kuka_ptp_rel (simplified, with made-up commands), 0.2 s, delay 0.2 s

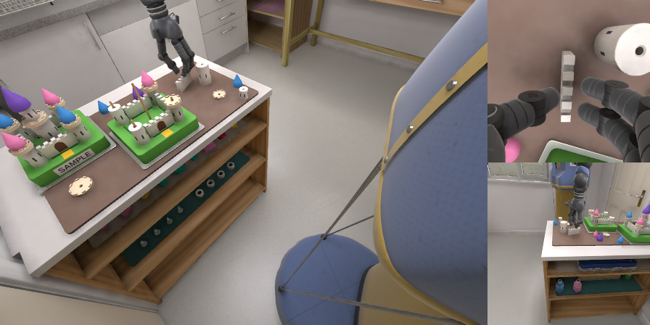R joints 103 33 -126 84 -65 17 -44, 846 -298 882, -9 0 -100, -99 -8 9, 20, tips 0 -21 175, 15 22 177, -15 21 177. Torso joints 737. Camera 250 279 1305, 32 -52 -79, -89 -45 -6

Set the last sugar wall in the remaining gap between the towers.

PTP_REL {A1 -1.10, A2 -0.14, A3 -0.08, A4 -0.31, A5 0.75, A6 -1.10, A7 0.09}
GRIP(21.8)
SET_thumb({thumb_x 0.0, thumb_y -1.7, thumb_z 0.8})
SET_middle({middle_x 0.0, middle_y 0.7, middle_z 1.0})
